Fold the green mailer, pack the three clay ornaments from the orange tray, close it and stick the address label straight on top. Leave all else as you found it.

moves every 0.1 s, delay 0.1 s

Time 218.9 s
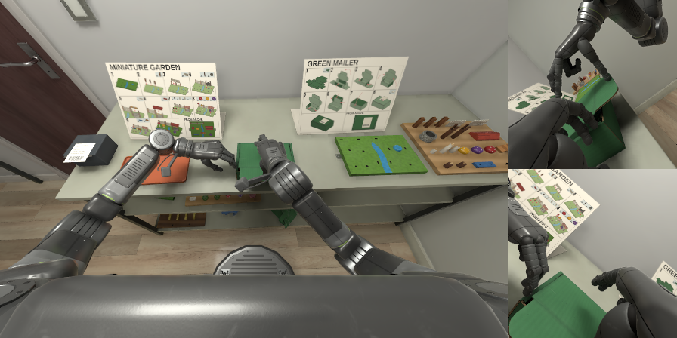C558 R502623331494594532481467593096t515484622i524606624m506606625r490540566l478539560e565631259 L470636334548588501412548498041t515484624i524419625m506436623r490460566l478461559e391611269 E500555

R501505501t500501500 Lm500489501
Rt500502500 L502506499500500503500i499506501
Rt500503501 Li499506500m500498500
Li499507500
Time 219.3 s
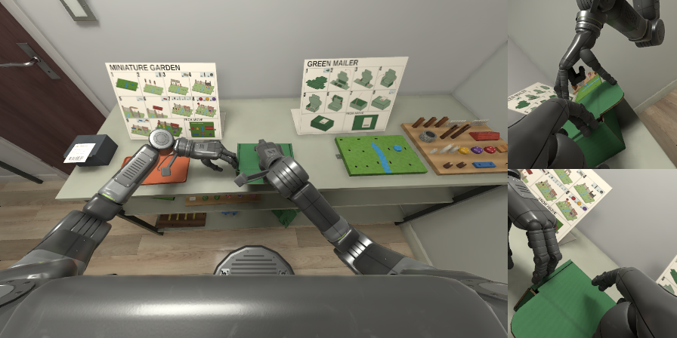C558 R502626331495596527481473594096t516484621i524606624m506606625r490540566l478539560e565631260 L470636334548588501412548498048t515484624i524420626m506423625r490460566l478461559e391611269 E500555

Rt499503501
R502500501t499503501 Li499507500
R503501502
Li499508499
Rt500502501
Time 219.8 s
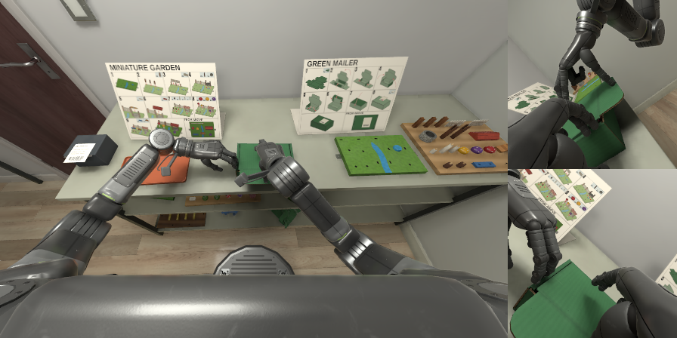C558 R503626331495596527481473594096t515487622i524606624m506606625r490540566l478539560e565631260 L470635334548588501412548498048t515484624i524420626m506423625r490460566l478461559e391611269 E500555

Li500509499
R501500501
Rt499501500 L500504500
Rt499500499 L499492502500499503500
Rt499499499 L497483510499498504500i499509499
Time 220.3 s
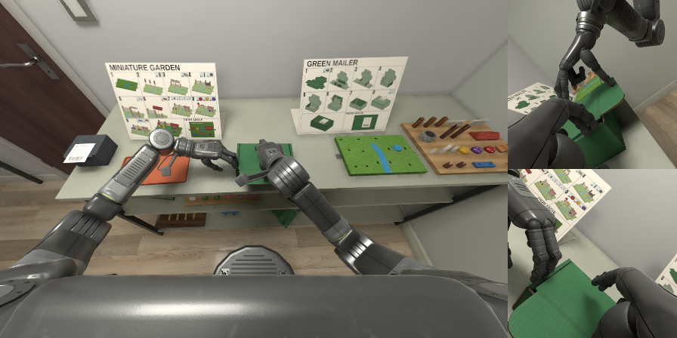C558 R503626331495596527481473594096t515488623i524606624m506606625r490540566l478539560e565631260 L470635334547588501412547498047t515484624i524422625m506423625r490460566l478461559e390610269 E500555

Rt499498499 L494480527498497507500i499501500
Rt499496498 L492488540496497510500i500495500
L495495548495496513500i501494501
Rt499498499 L498501552494496514500
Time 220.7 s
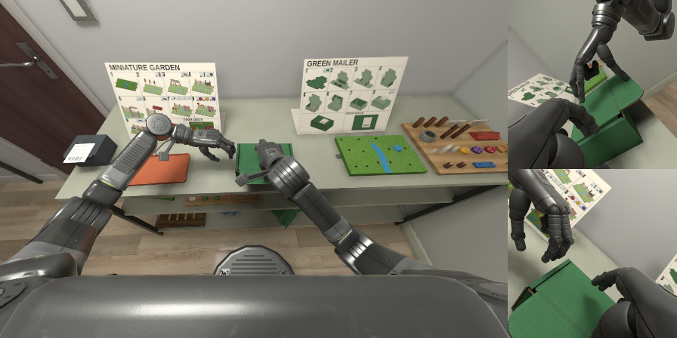C558 R503626331495596527481473594096t515485621i524606624m506606625r490540566l478539560e565631260 L467630346537593498407537492045t515484624i523425625m506423625r490460566l478461559e395603282 E500555

L500503553494496515500
L505505549494496514500i500499500
L520509536496497511500
L535514523498498507500
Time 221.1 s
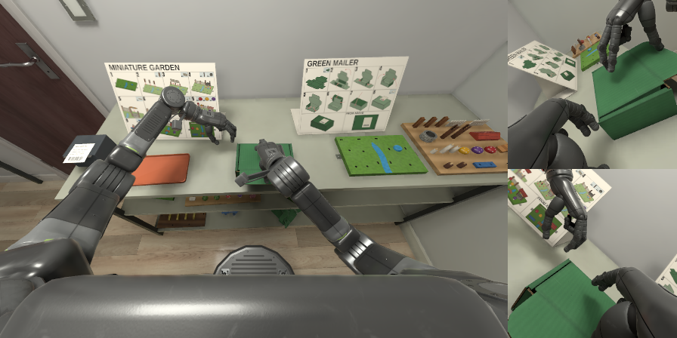C558 R503626331495596527481473594096t514484620i524606624m506606625r490540566l478539560e565631259 L467632367518598491403517484047t515484624i524422626m506423625r490460566l478461559e413593300 E500555

L545517510
L550518501
L550518498
R501501499499500500500 L549516497e532501504
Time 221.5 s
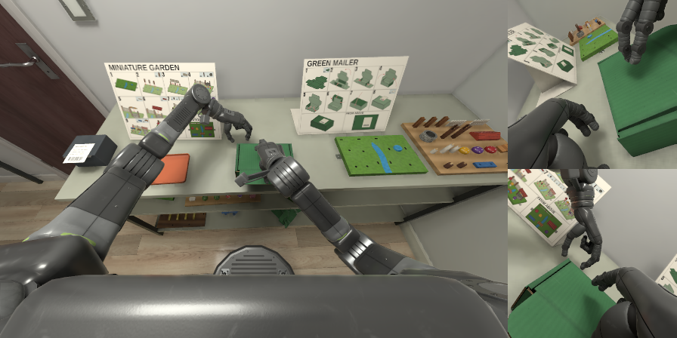C558 R503626330495596527481473594096t514484621i524606624m506606625r490540566l478539560e565631259 L486640371514598489402512483047t515484624i524422626m506423625r490460566l478461559e429593304 E500555

R501506501495500499500 L542514494
R500511502492499498500 L532510490
R500514502491499498500 L517506486
R501514502 L505501485500500500500
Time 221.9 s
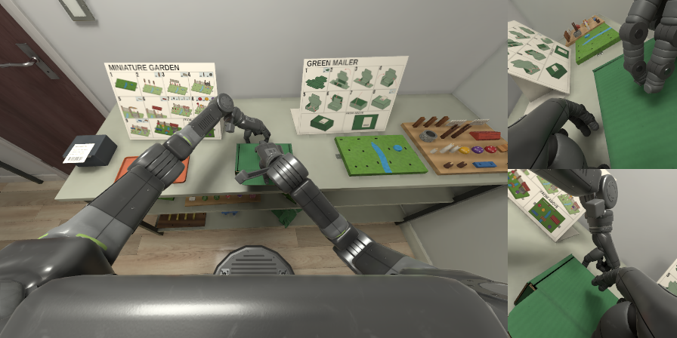C558 R503630331496598519480481596096t514484620i524606624m506606625r490540566l478539560e563630261 L502645368514598490402512483047t515484624i524422626m506423625r490460566l478461559e435595303 E500555

R501513502504500501500t500501500 L499500490
R501513503513500502500
R502512505518499503500 L500499499
R502512506517499504500t499504502
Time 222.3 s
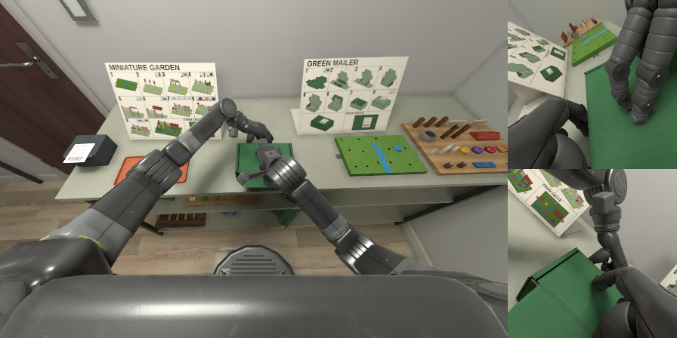C558 R503634333495596526480473594096t515480618i524606624m506606625r490540566l478539560e568632255 L502645365514598490402512483047t515484624i524422626m506423625r490460566l478461559e433597303 E500555

R501508504
R501504502504500501500
hold
R501501499501500500500
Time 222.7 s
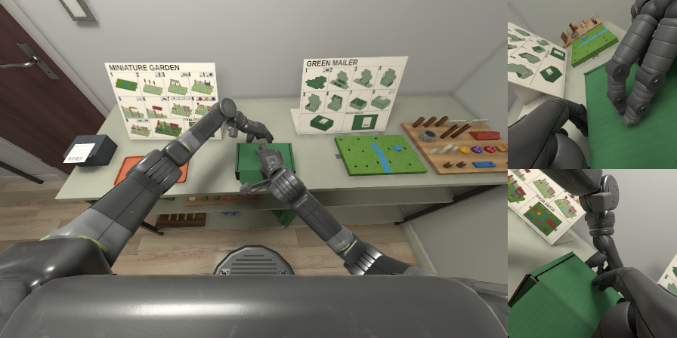C558 R503636335492593536481463591096t515479618i524606624m506606625r490540566l478539560e570632252 L502645365514598490402512483047t515484624i524422626m506423625r490460566l478461559e433597303 E500555

R501492492499500499500t498506503
R500482487498500499500
R499474489498500499500t497503501
R499470495
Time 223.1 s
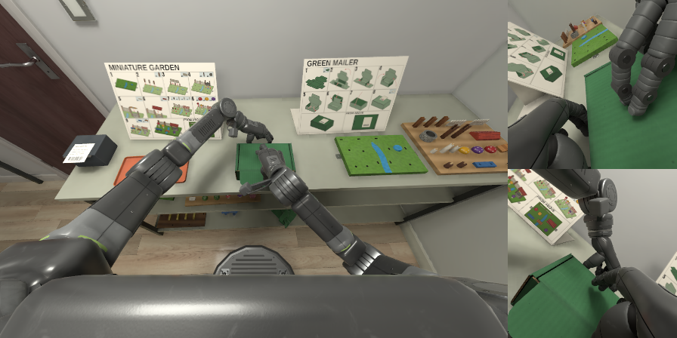C558 R503631331493594533481466592096t514483620i524606624m506606625r490540566l478539560e567632253 L502645365514598490402512483047t515484624i524422626m506423625r490460566l478461559e433596302 E500555

R500468500e492494523
R500468503498499500500e493491528
R500469505497499499500t500501500e494486535
R499472506495500499500e497482539
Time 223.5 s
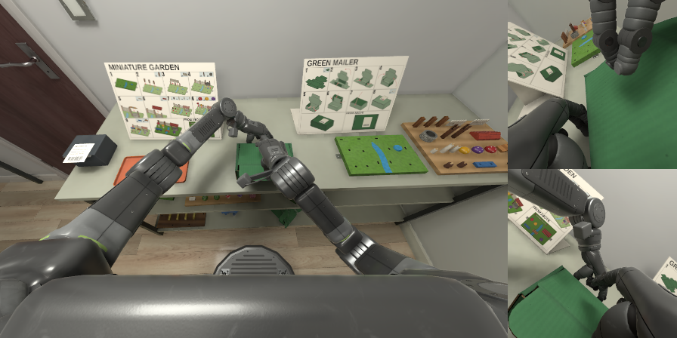C558 R503618331493595531480468593096t513484620i524606624m506606625r490540566l478539560e564629265 L502645365514598490402512483047t515484624i524422626m506423625r490460566l478461559e433596302 E500555

R499475504493500499500t501502502e498479539
R499481501492500498500t502503503e498479534
R499494494490500497500e502483525
R499505490490500497500e504488515
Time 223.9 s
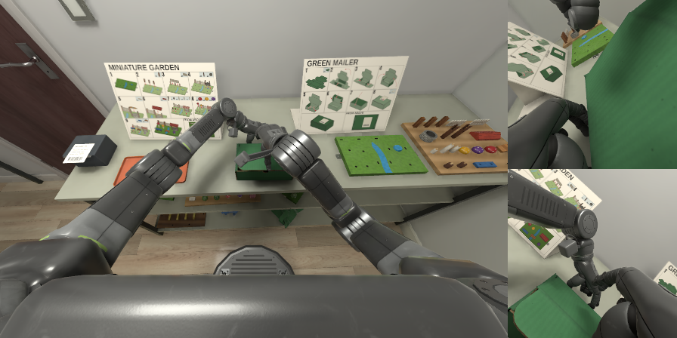C558 R503610332496598521480478595096t514487623i524606624m506606625r490540566l478539560e564620278 L502645365514598490402512483047t515484624i524422626m506423625r490460566l478461559e433597302 E500555

R500505493494500499500e504494506
R500501497498500500500
hold
hold
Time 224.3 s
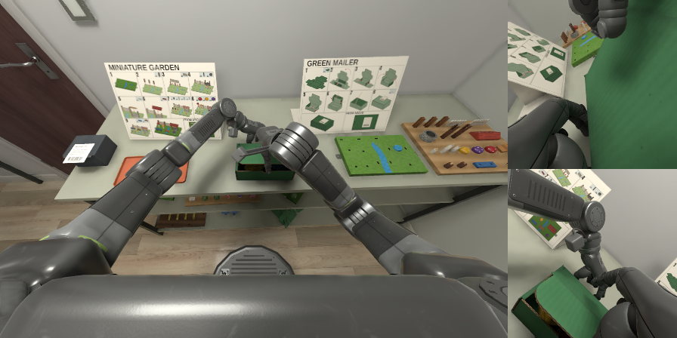C558 R503612330497599514479486597096t515488623i524606624m506606625r490540566l478539560e565619280 L502645365514598490402512483047t515484624i524422626m506423625r490460566l478461559e433597302 E500555

hold
hold
R499499498 L500498499
hold
R499499498 L500498499
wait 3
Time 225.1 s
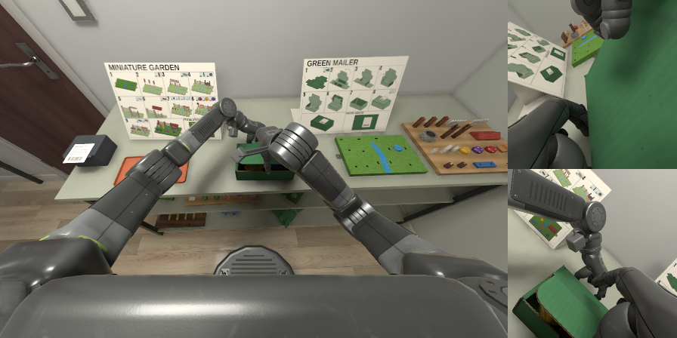C558 R503612329497599514479486597096t515488623i524606624m506606625r490540566l478539560e565619280 L502645365514598490402512483047t515484624i524422626m506423625r490460566l478461559e433596302 E500555

R499503503495500499500e501494508
R499506507491501498500e502488514 L500499498
Re502490511
R500501502498500499500
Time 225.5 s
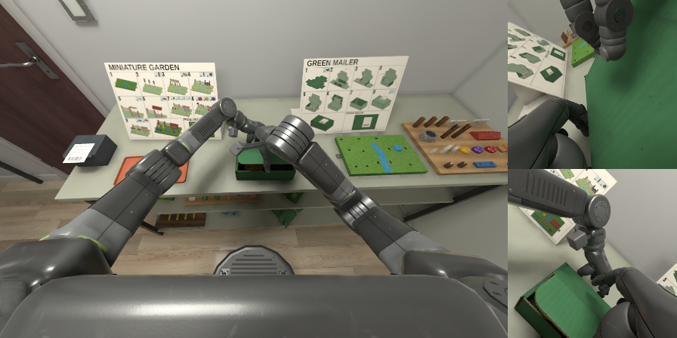C558 R502613331499600506480494598096t515488623i524606624m506606625r490540566l478539560e566616284 L502645364514598490402512483047t515484624i524422626m506423625r490460566l478461559e433597302 E500555

R500501503
R500502507
R500505506501500501500
R500508502502500501500t500503501
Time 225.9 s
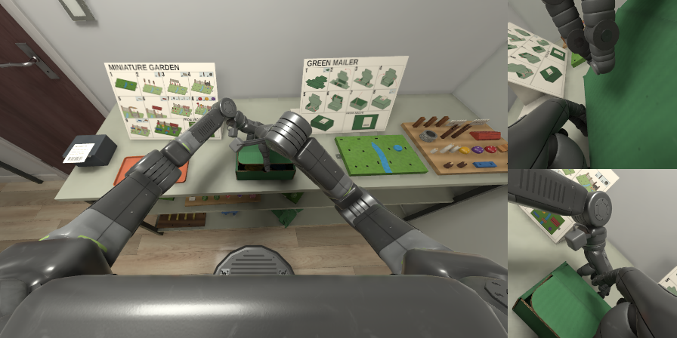C558 R502615333499600505479494598096t515484622i524606624m506606625r490540566l478539560e566616284 L502645364514598490402512483047t514484624i524422626m506423625r490460566l478461559e433597302 E500555

R500510499503500501500
R500510498503500500500t501507502 Lt502500500
R500510498503500500500t501508503
R500510500503500501500t501510503 Lt503500500
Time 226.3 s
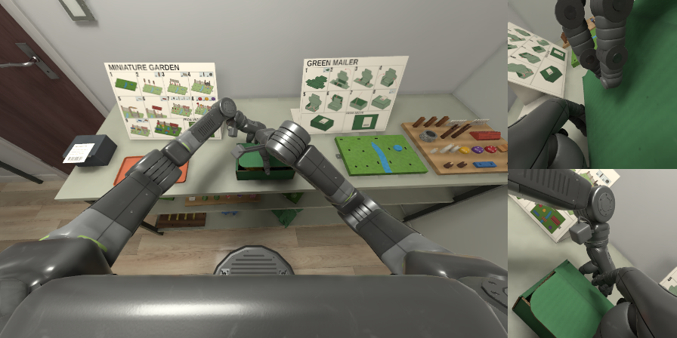C558 R502619333499600509479491597096t515483621i524606624m506606625r490540566l478539560e568618281 L502645365514598490402512484047t513484624i524422625m506423625r490460566l478461559e433596302 E500555

R500509503t501510504
R500507505502501500500t501510503
R500504504t500510503 Lt504500501
R499501502t500511503
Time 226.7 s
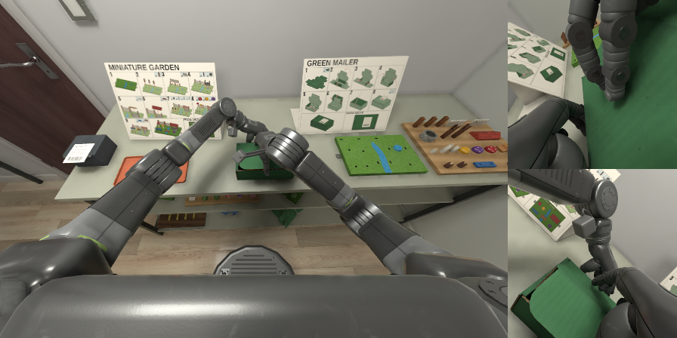C558 R503622334498599511480489597096t515485622i524606624m506606625r490540566l478539560e569619279 L502645365514598490402512484047t514484624i524422625m506423625r490460566l478461559e433596302 E500555

R499500501501500501500t500511503
Rt501510503 Lt504500500
Li500501500
Lt505500500
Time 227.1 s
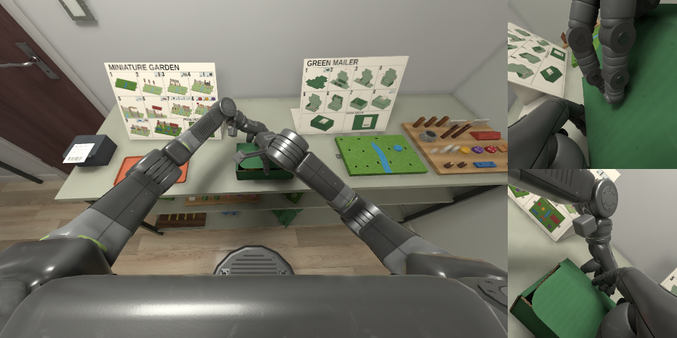C558 R502622334498599511480489597096t515488623i524606624m506606625r490540566l478539560e570619278 L502645365514598490402512484047t514485624i524422625m506423625r490460566l478461559e433596302 E500555

R500499501501500500500t501509502i500494501m500497500
R500499502507500501500t501506502i500489501m500491500 Lt505499500
R501499502513500503500t500505501i500486500m500487500
R502501502514500503500t500505501i500501500m500488500
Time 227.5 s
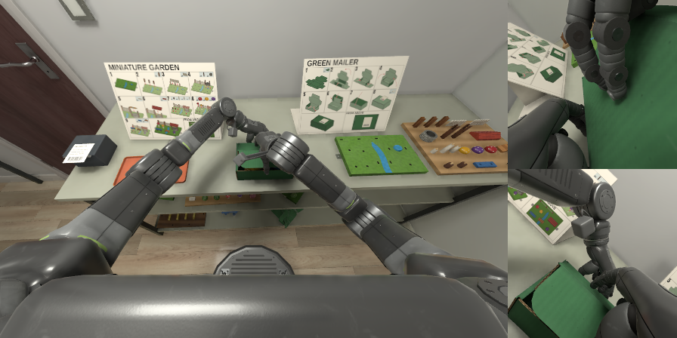C558 R503622335496598520480480596094t515487623i524595625m506598625r490540566l478539560e572620276 L502645365514598489402512484047t515484624i524423625m506423625r490460566l478461559e433596302 E500555

R502501502513500503500t500514504i500501501m500500501
R501502503509500502500i500500501m500503501r500501499l501500499
R501504505506500502500r500501498l501500498 Li500499500
R501505507502501501500i500497500
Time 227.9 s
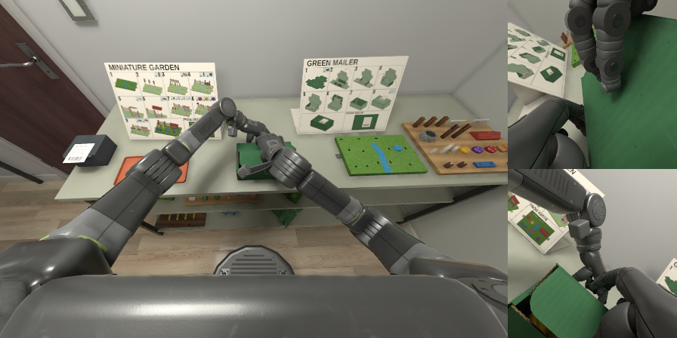C558 R503622337493594533480466592093t515488623i524595626m506596626r490541564l479540559e576622271 L502645365514598490402512484047t515484624i523423625m506423625r490460566l478461559e433596303 E500555

R501506507499501500500r500500499l500500498
R500506508497500500500
R500507509496500500500 Lt505500500
R500506507r500500503
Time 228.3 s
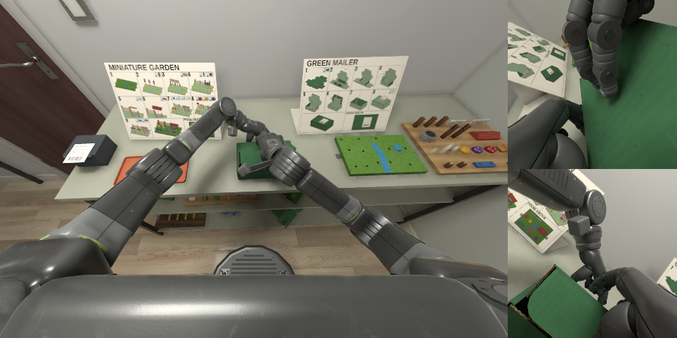C558 R503623339494595531480469593092t516488623i524593626m506596626r490541558l478540556e575621272 L502645365514598489402512484046t514484624i523422625m506423625r490460566l478461559e433596303 E500555

hold
Li502500499
Rt500512502
Rt500512502i500499500m500499499r500500501 Li502500500
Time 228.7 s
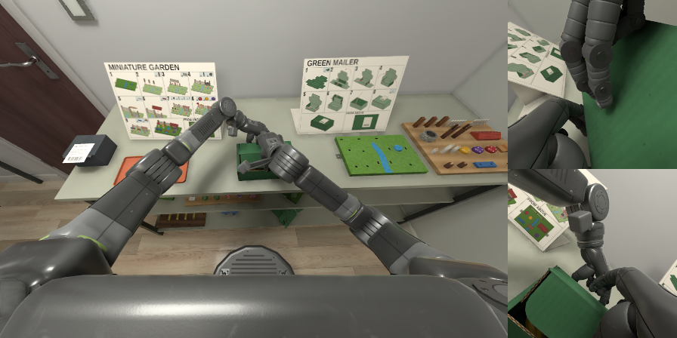C558 R503625340494595529480470593087t515492624i524593626m506596626r490541561l478540557e575621272 L502645365514598489402512484047t517484624i524423625m506423625r490460566l478461559e433596302 E500555

Rt500513502i500498500m500498499l500500499
Rt500513502i500497501m500497500 Lt502500500
Rt500508501i500499500m500499500
Rl501500500 Lt501500500i500499500
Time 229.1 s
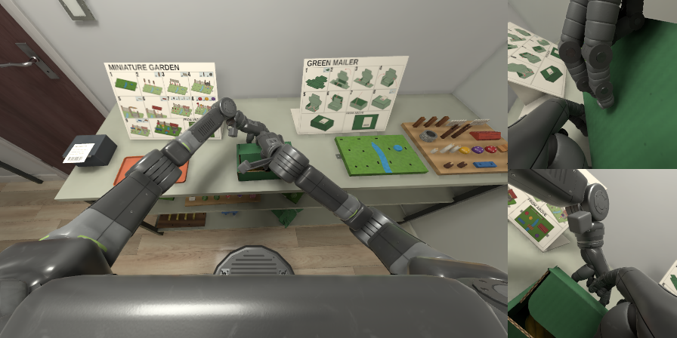C558 R503625340494595529480470593078t516499626i524591627m506594626r490541561l478540556e575621272 L502645365514598490402512483047t517484624i525423625m506423625r490460566l478461559e433596302 E500555

hold
Ri500499500 Lt500499500
Ri500499500m500499500l500500501
Rr500499501 Li499500500
Rt500506500 Lt500500501i499500501
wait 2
Rt499507500i500499500m500499500
Ri500498500m500498500
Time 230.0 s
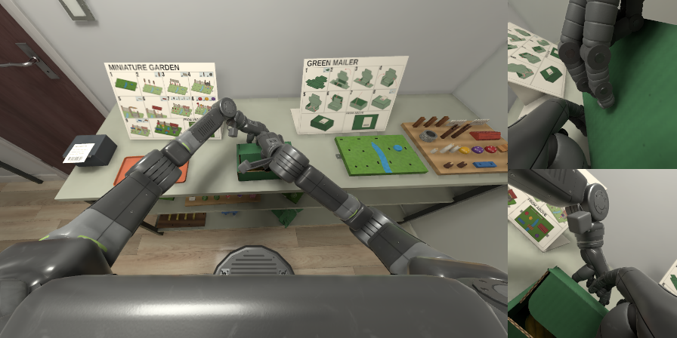C558 R503625340494595529480470593077t516500625i524590626m506593625r490541562l478539557e575621272 L502645364514598490402512483047t515484625i523422626m506423625r490460566l478461559e433597302 E500555

Lt500499499i501500499
Rt500508501i500498500m500498500
Ri500498500m500498500
hold
